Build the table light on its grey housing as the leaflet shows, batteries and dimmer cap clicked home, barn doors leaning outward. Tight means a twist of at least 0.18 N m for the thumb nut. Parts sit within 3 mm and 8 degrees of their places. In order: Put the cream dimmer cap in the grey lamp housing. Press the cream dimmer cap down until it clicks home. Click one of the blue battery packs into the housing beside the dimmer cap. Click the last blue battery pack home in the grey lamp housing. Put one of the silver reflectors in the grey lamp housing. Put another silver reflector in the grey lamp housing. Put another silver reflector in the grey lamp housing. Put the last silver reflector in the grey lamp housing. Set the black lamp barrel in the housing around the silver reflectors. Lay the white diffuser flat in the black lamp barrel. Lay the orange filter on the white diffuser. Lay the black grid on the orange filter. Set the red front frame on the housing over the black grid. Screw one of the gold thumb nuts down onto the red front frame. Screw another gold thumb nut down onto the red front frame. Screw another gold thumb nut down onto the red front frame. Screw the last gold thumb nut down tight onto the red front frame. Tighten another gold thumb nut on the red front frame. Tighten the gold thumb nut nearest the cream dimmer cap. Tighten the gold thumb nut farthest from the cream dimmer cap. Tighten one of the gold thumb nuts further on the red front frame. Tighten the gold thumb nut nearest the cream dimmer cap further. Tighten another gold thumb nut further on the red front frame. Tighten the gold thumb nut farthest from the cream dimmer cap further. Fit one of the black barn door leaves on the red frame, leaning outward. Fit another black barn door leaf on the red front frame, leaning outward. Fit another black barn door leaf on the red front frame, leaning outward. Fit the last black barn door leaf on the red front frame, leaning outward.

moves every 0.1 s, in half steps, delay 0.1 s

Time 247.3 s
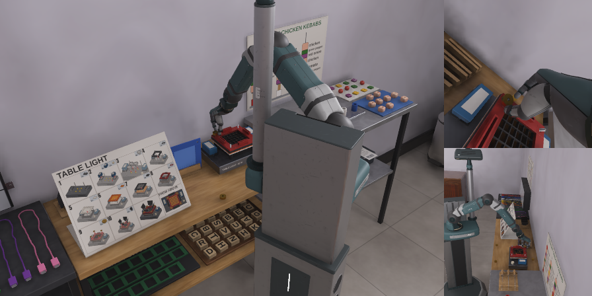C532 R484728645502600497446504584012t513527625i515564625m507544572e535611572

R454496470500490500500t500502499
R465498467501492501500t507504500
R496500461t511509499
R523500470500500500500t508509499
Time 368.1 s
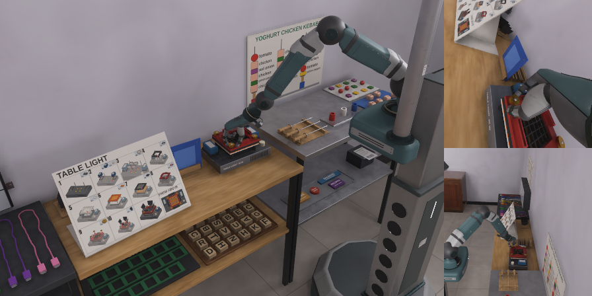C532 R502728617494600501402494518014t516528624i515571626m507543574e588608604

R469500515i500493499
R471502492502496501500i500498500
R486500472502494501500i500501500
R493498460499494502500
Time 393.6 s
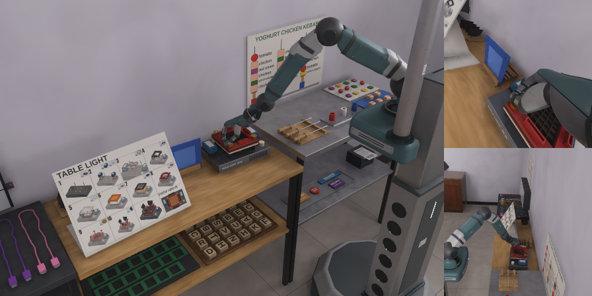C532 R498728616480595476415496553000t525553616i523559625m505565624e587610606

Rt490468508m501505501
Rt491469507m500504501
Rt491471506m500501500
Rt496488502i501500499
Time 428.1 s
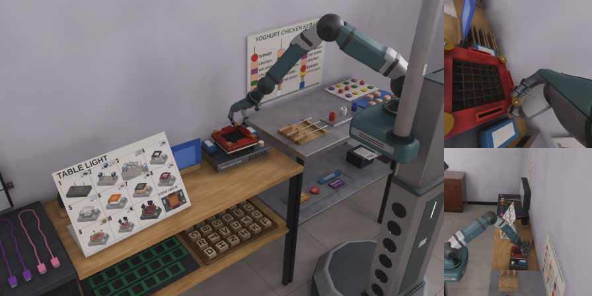C532 R509729657498600504408496539016t514531624i524560625m506564625e592612623

R503502503478532510500
R503502503477532512500m499483493
R503502503478532515500
R503504503480532515500t508527489
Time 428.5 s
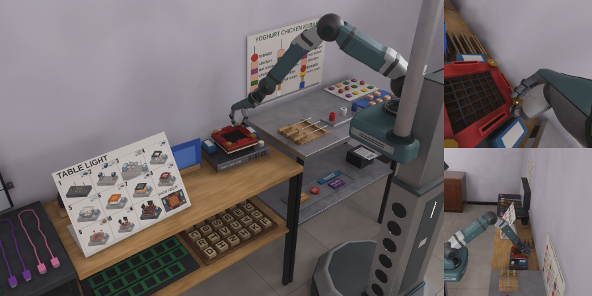C532 R508729657490599491418496557015t511532623i523558624m507565625e592612624

R504504502480530515500
R504504502482528516500t511528489i498489496m499482492
R504506502487520510500
R502506501492510503500t514528489m498481492
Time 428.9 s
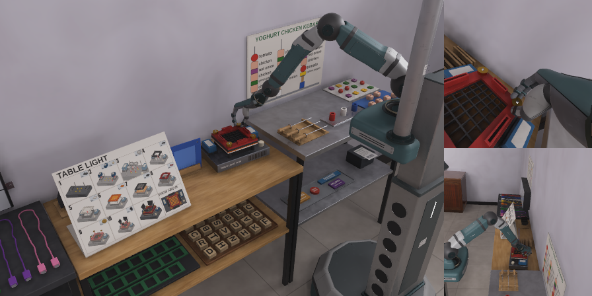C532 R508728657476595483431496572014t508532623i523557625m508566625e592611624

hold
hold
Rt516528489
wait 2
R500500500500500500500
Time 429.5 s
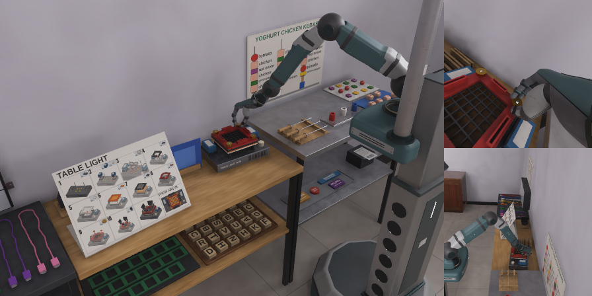C532 R508728657475595482432496573014t508532623i523557625m506566625e592611625

Rt517528488
hold
hold
R500500500500500500500t517528488m499480491
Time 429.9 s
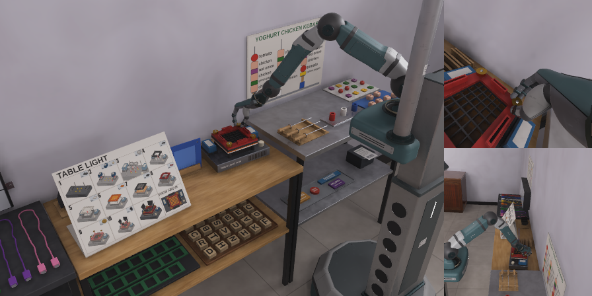C532 R508728657475595482432496573015t509532623i523557625m506566626e593611624

hold
Rt495520491i498489495m500482493
Rt493511496
Ri499489496m501485494
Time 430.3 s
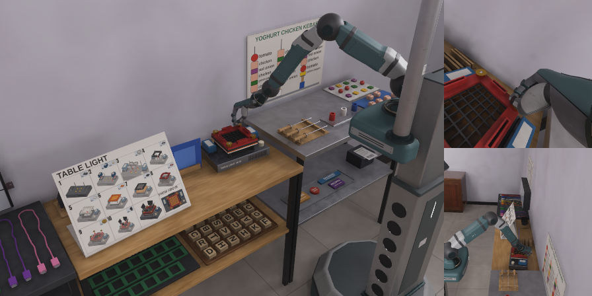C532 R507728658474595482432495573000t525548618i522555624m504562625e592611624

Rt494510495m501484494
Rt495511494i498488496m501483493
Rt495509494i497489496
Rt493499499i499497499m499491496
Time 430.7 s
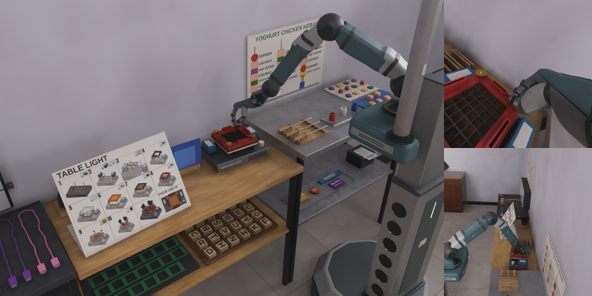C532 R507728658474595482432495573000t524548618i523556625m507562626e592611624

Rt492483503i501510501m499502498
Rt491474505i502517502m499508500
Rt491473506m500508500
Rt491476505i501508500m500506500
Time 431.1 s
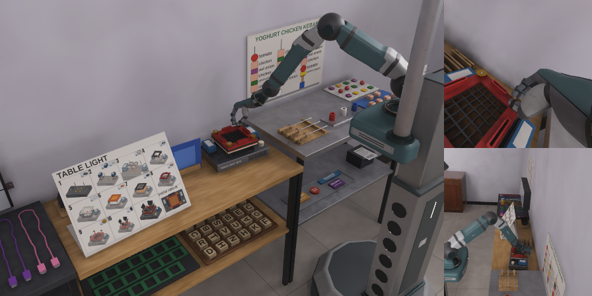C532 R508728657475595482432495573019t520534621i524568626m506568625e592611624

Rt496491502i500502500
Rt499497501i500499500m500501500
Ri500499500m500499500
R503504499503496497500t500498501
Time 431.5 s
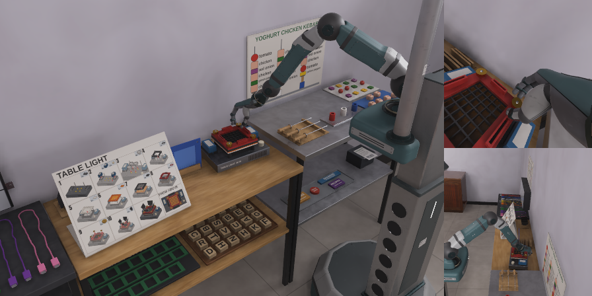C532 R508728657475595482432496573033t515523624i524571626m507572625e593611624

R500506500510488493500i500499499
R498504499522474490500m500499500
R499504497530462487500t499498501
R501504498536454483500
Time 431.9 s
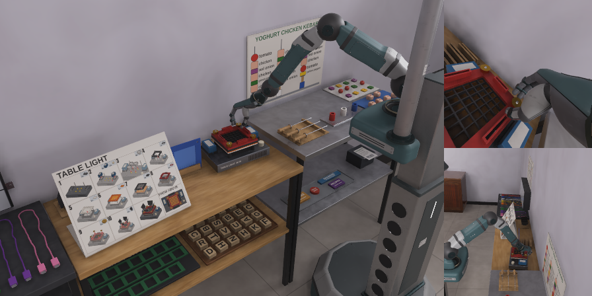C532 R508728657484598491420492560031t517524624i524570625m506570625e592611624

R501504498539452482500t496499501
R501506498539452482500t496498501
R502506496538452484500t495498501
R501508498536454483500
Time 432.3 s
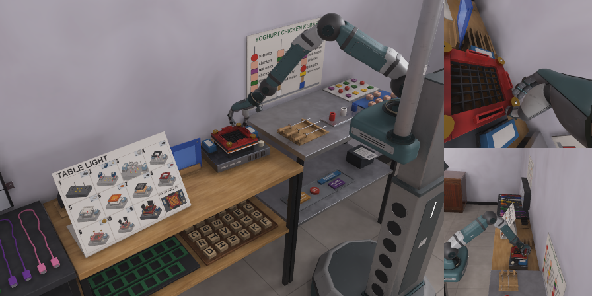C532 R509728657495599511405491531029t517525625i524570625m506570625e592611623

R501508498532460486500t496496500
R500504500524470491500t500499499
R503504499514482493500t502501499
R503504499506492496500i500499500
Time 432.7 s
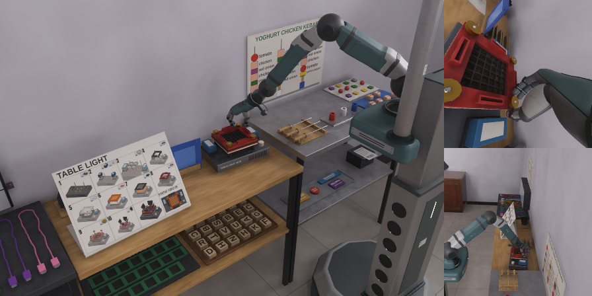C532 R509728658497595530400496505032t513523625i524571625m506570625e591611622

R502506501503496499500
hold
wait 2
Rt500505500i501495500m500495500
hold
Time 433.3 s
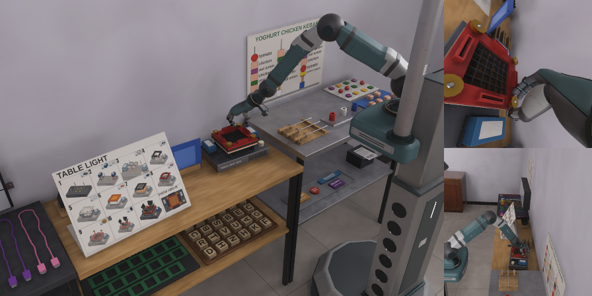C532 R509728658497595532400496502031t515524624i523570625m506570625e591611622

Rt500505500m500495500
Rt501500500i500494500m500495500
Rm500495500
Ri500494500m500495500
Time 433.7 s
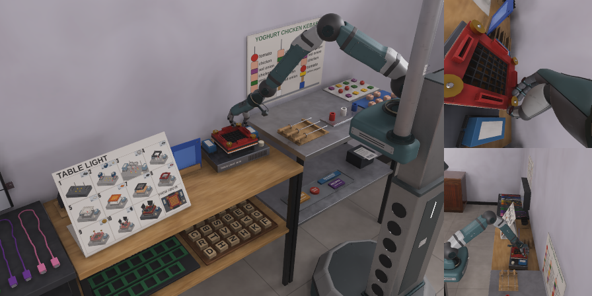C532 R509728658497595532400496502022t515526625i524566626m506562626e591611621

Ri500493500m500500499
Ri500493499m500501499
Rt500501500i500492499
hold
Rt501511498i499494498m500496499
Rt502522493i498489495m499491496
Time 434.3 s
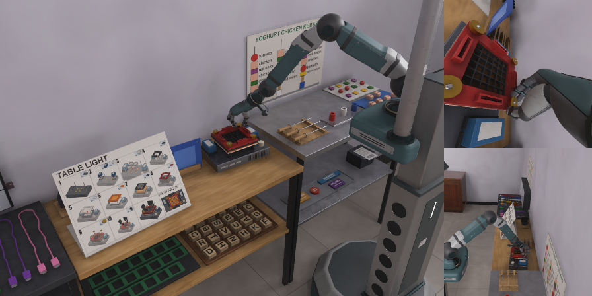C532 R509728658496595532400496502021t515526625i524561626m507563625e591611621

Rt503532488i497483493m499486494
hold
hold
Ri497483494
R504506502496504498500t505530488
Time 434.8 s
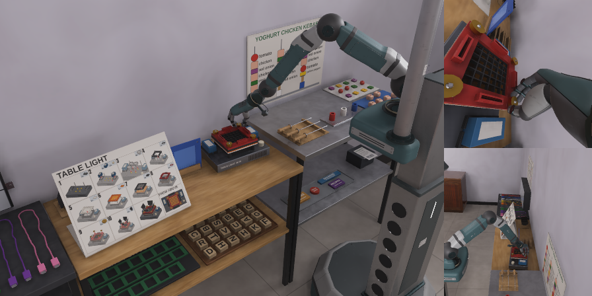C532 R509728658497595532400496502016t514529624i524561625m506560624e591611622

R504506502486514498500
R503506503477526498500
R503506503473530501500
R504506502474532504500
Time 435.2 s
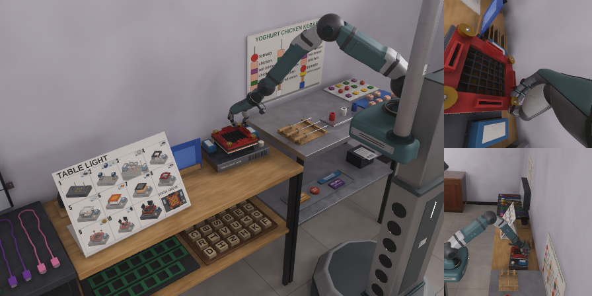C532 R509728658500598520402496518016t513530624i525560625m506562625e591611622

R503504503475532507500
R503504503475532507500t506529489m499485494
R504504502477532507500
R504504502476532509500
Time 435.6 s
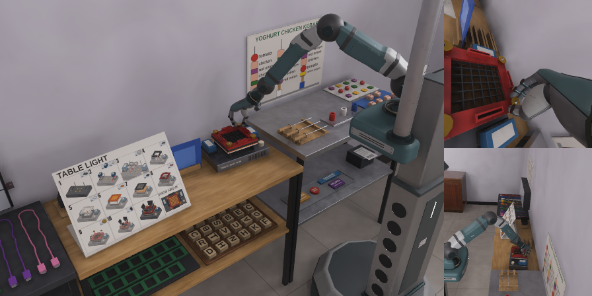C532 R509729658498600505407496537015t514531624i525558625m506563625e592612623

R504504502477534512500m499483493
R504504502477534512500
R504506502478532515500t509528488i497488495m500482492
R502504501478532515500
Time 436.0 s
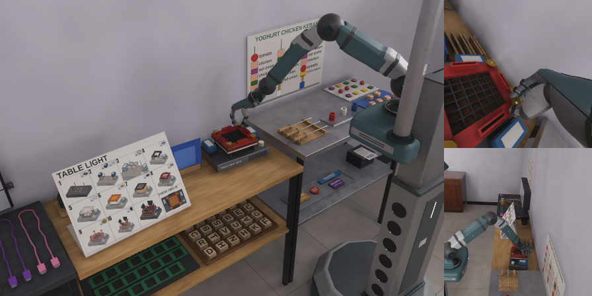C532 R509729658489599491418496558014t511531624i525557625m505563625e592611624

R502504501480530515500
R500506500483526514500t511527489m499482492
R499506497489518510500t513528489m499483493
R499506497493510506500
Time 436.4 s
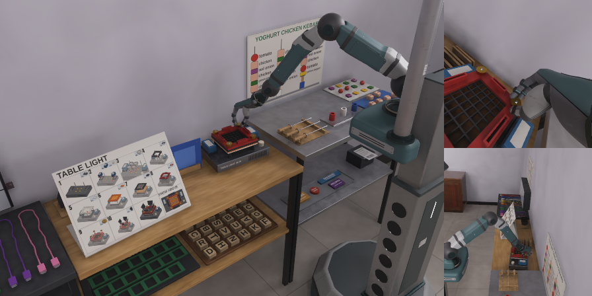C532 R509728658476596483431496572014t509531623i525557625m506564625e592611625

hold
Rt515528489i496487494m498481492
hold
Rt516528488m499480491
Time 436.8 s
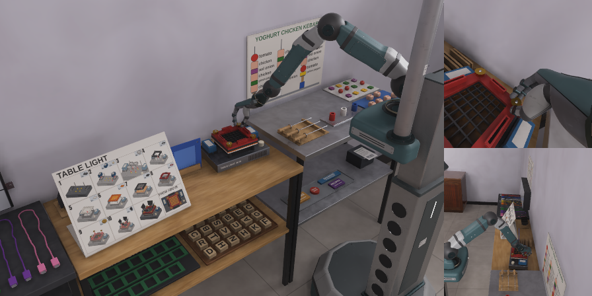C532 R508728658474595482432496574014t509531623i524557625m506564625e592611625

hold
Rt517529489m500481492
R498500499500500500500
Rt517529488m498482492
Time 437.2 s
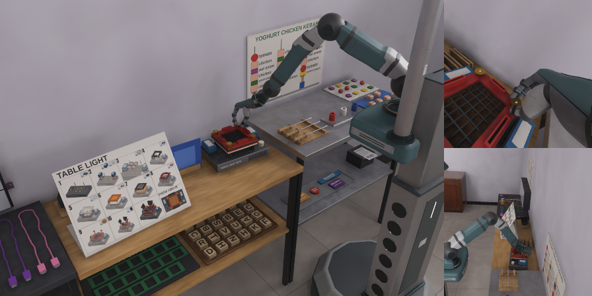C532 R509728658474595482432496573015t510531623i524557625m507564625e592611625

Rt517529488m498480491
hold
R500500500500500500500
Rt493519492i498489496m498484494
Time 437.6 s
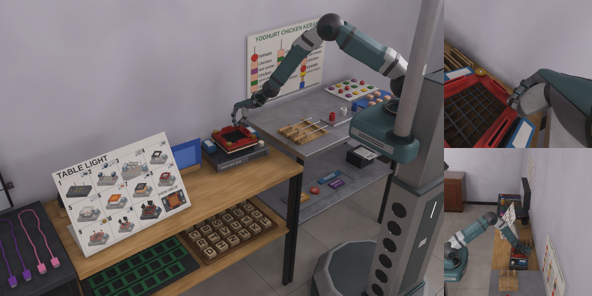C532 R507729658475595483432495573000t528547618i523554624m507560624e592612625

Rt491511496i498488496
Rt491511495m499486494
Rt492511494i497487495m500485494
Rm499484494
Rt495510494i497488495
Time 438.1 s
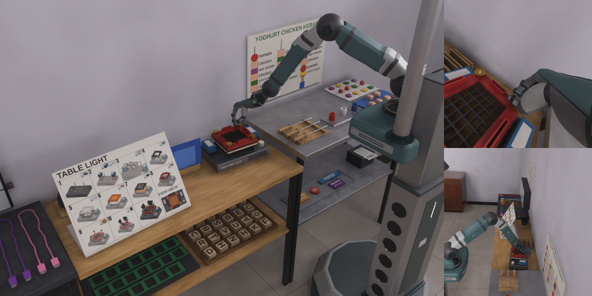C532 R507728658474595483432495573000t527548619i524555625m507560625e592612625

Rt494502498i498495498m499490496
Rt491486503i500508501m501502499
Rt490475505i501517502m501510500
Rt489473505i501516502m501510500
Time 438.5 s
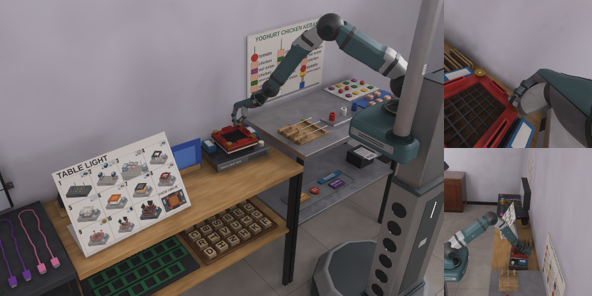C532 R507728658474595483431494573000t526546618i522556625m505560625e592611625

Rt487474505i501510501m501509500
Rm501503500
Rt497497501i500500499
Rt500499501m500499500
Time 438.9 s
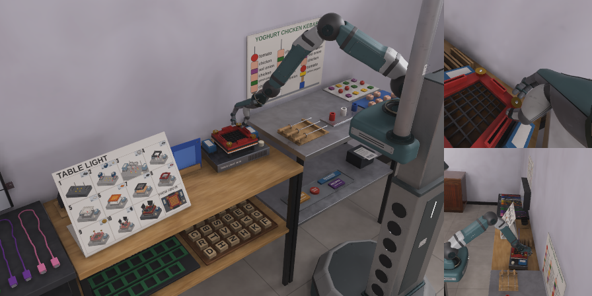C532 R508728658475595483432495573035t514521623i524572627m506571625e593611625

R502496496498502499500t500500501m500499500
R501490494498500499500t501500501
R505480485506490496500
R514474473516478494500t501500501i500499499
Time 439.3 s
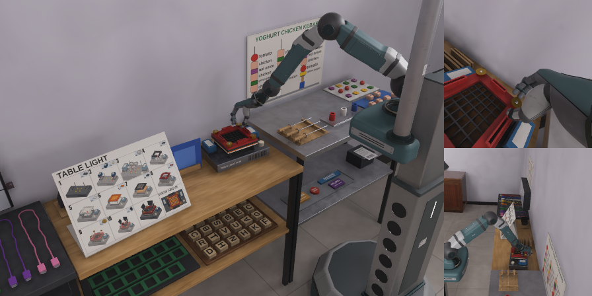C532 R509727657476595482431496573031t514524624i524571626m506570625e593609624

R523478458525464489500t501498501
R530486447533452484500i500499500
R529490443538446484500
R531490439538446484500t500501499
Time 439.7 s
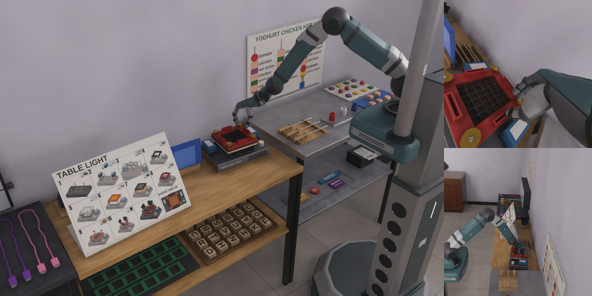C532 R514723649487599497413491549032t515523625i523570625m506570625e596603618

R531492439537446486500
R531494439537446486500
R530500446534450487500
R525506454529456489500
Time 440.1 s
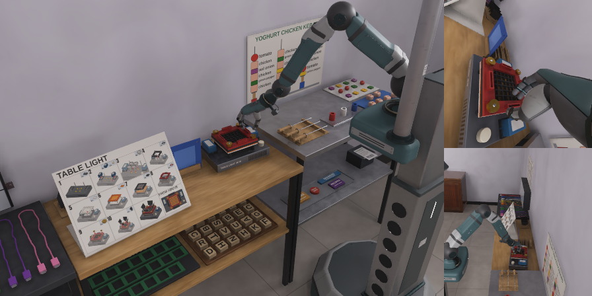C532 R521722637494598520401492509030t515524624i523570626m506570625e598597612

R516514468518472493500
R507514484510486498500
R503512493
R502506496501498498500
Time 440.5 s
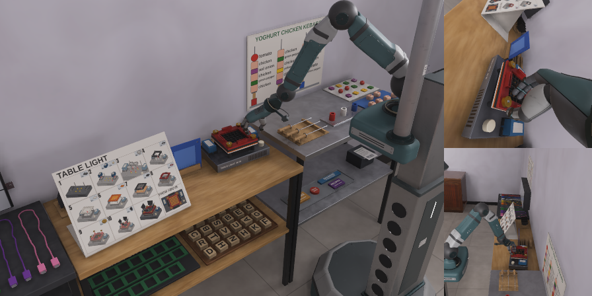C532 R524724632493595531401496490030t515524624i523570626m506570625e598597610

hold
R500500500500500500500
hold
hold
R500508500
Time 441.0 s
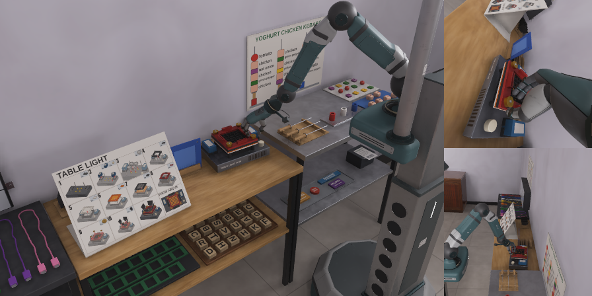C532 R524725632494595532401497489030t515524624i523570626m506570625e597598610

R498514499
R498518499
R499516497
R501510498
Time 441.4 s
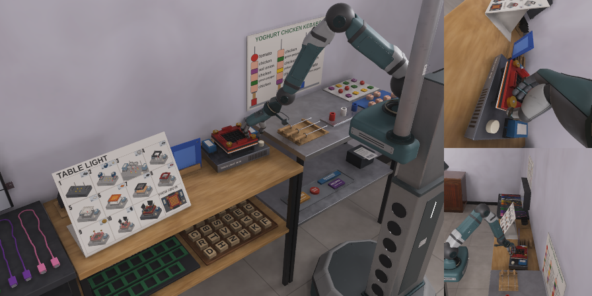C532 R524728632494595531401497489030t515524624i523570626m506570625e595600611

R501506498
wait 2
Ri501501500
hold
R502502501
hold
Rt500504500i501496500m500495500
R502502501
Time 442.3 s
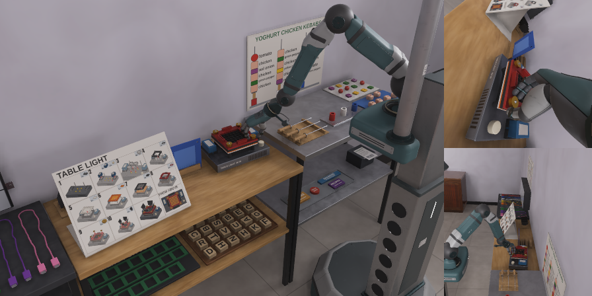C532 R524728632493595531401496489030t515524624i524569625m506570625e595600611

R504504502t500504500i500495500m500495500
Rt500504500i500495500m500495500
R504504502498502499500i500495500m500495500
R503504503490512498500t500499500i500494500m500500499
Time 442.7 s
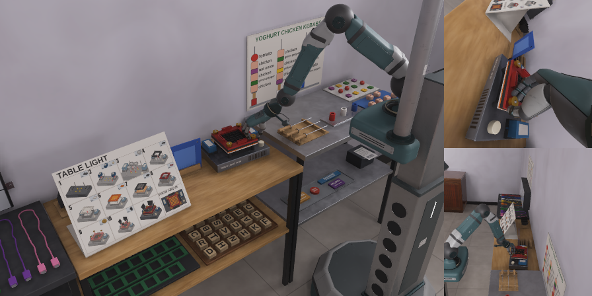C532 R524728632493595531401496490020t515528624i524564626m506564626e595600611

R503504503479524497500i500494500
R503504503475530498500t501511497i499495498m500493497
R503504503474532500500t503523493i498489496m499487496
R503502503475532502500t504531488i497485494m499483494
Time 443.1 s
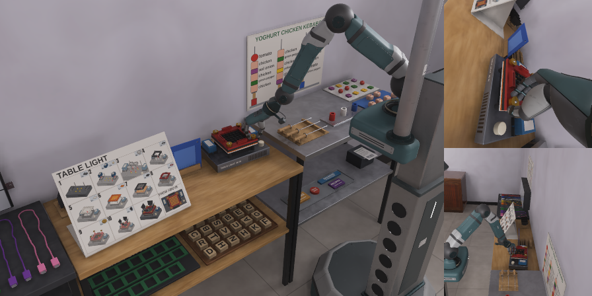C532 R524728632498598518400496507018t514529624i524562626m507564625e596600611

R503500503474532504500
R503502503476532505500m499483493
R503502503475532507500t502527489
R503502503477532507500
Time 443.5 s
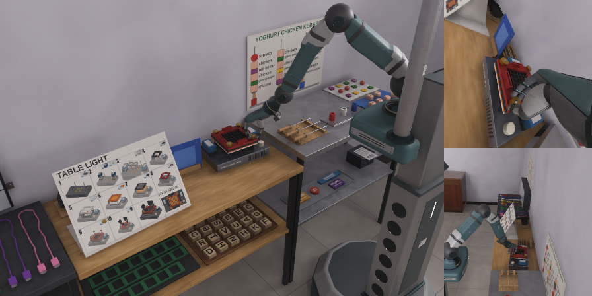C532 R524728631497600502405496530014t516532623i524561625m506564625e596600612

R503502503476532509500
R503502503477532512500
R504502502477532512500
R504502502479530513500
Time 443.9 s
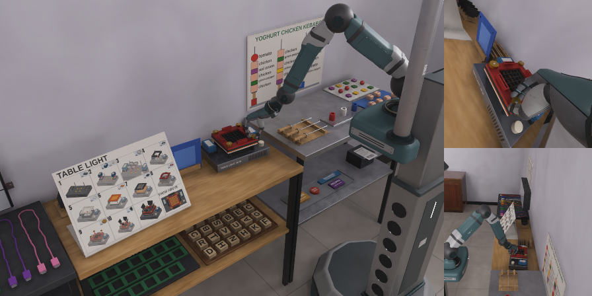C532 R524728631486598485416496554014t516532623i524560625m505564625e596601613

R504504502481528513500
R503504499487518510500
R503504499492510503500
hold
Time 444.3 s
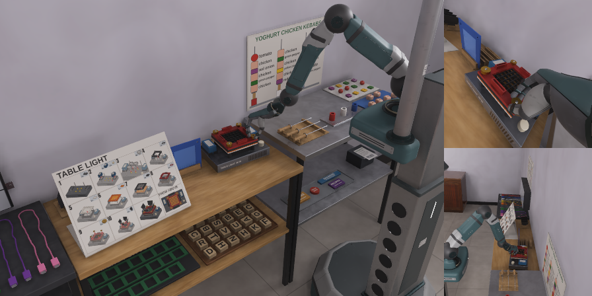C532 R523728631477595479424496565014t515532624i524560625m506563625e596601614

hold
hold
R500500500500500500500t501527489i498489496
hold
hold
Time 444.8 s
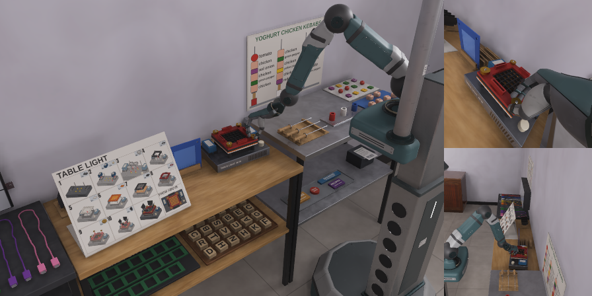C532 R523728632477595479424496565014t515532624i524559625m506563625e596601614

hold
R500500500500500500500t501527489m500482492
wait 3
Rt500520493i499492497m499487495
Rt500506499i500498500m500496499
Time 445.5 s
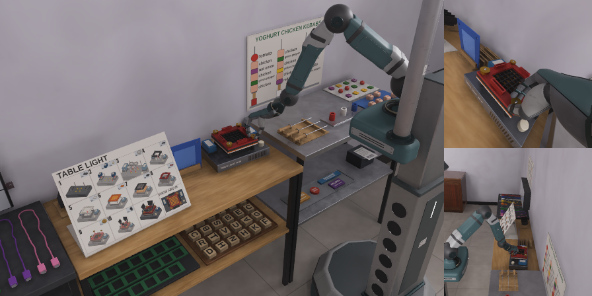C532 R523728632477595479424496565015t515531624i524560625m507563625e596601614

Rt500499500i500501500m500501500
Rt500497500i499504500m500503500
Rt500496500i500507500m500505500
Rt500494500i500509500m500507500
R500500500i500506500m499507500
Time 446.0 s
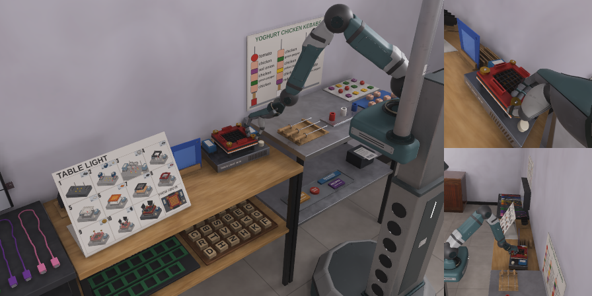C532 R523728632477595479424496565024t515527624i524565625m507567625e596601614

Rt500497500
Rm500501500
R501502498503496497500
R502502496511486496500
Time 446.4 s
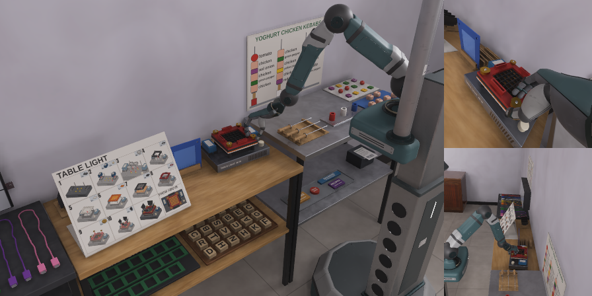C532 R523728632477595479424496565032t515523624i524570625m506572625e596601614

R500502496521474492500
R499500497531462489500t500501500
R499498497536456487500m500499501
R500498496538454488500m500498500
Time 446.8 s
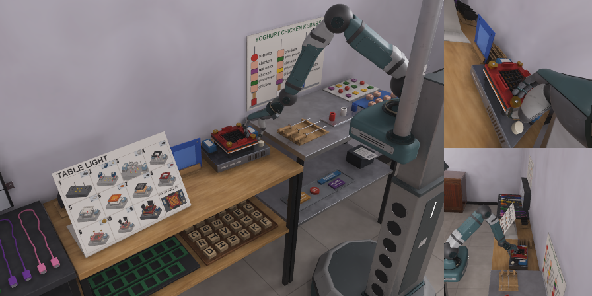C532 R524729632486599492411491546032t515524624i524570625m507572625e596601614

R500500496538452488500
R500500496538452488500
R500500496538454488500
R502500496533458490500
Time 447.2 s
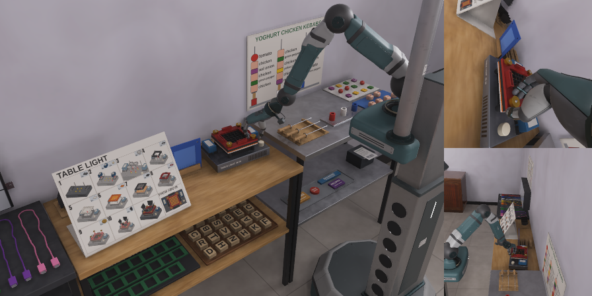C532 R524729632494598517401492510031t515524624i524570625m507570625e595601612

R501502498523470493500
R501502498515482496500
hold
R503502499503496499500
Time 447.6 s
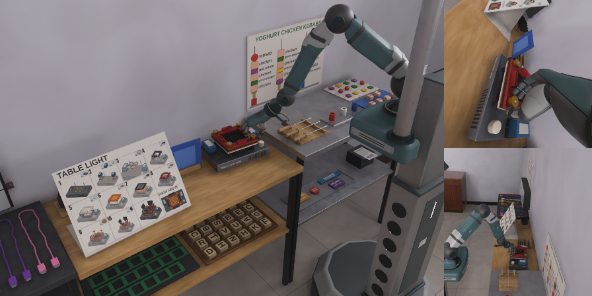C532 R524728632493595531401496490031t515524624i523570625m507570625e595600611

hold
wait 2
Rt500504500i500496500m500495500
hold
Rt500504500i500495500m500495500
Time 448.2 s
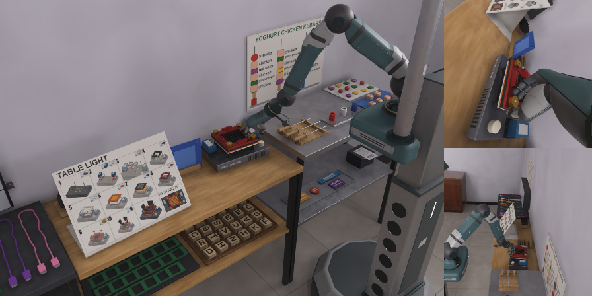C532 R524728632493595532401496489027t516526624i523569625m507568625e595600611

R502504501t500504500i500495500m500495500
Rt499504500i500495500m500495500
Rt499499500i500495500m500501500
Ri500494500
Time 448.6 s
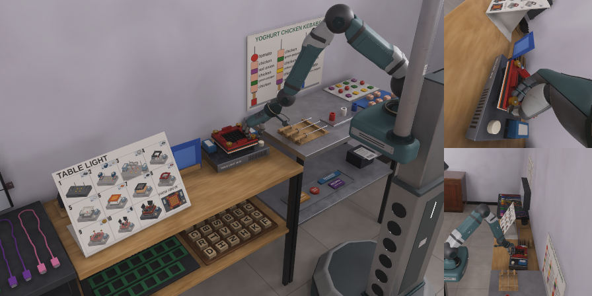C532 R524728632493594532401496489021t515528625i523564626m507565626e595600611

Rt500501500i500498500m500498500
Rt501514497i500494498m499492498
Rt502525492i499488495m499487495
Rt503531487i498484493m499484492
hold
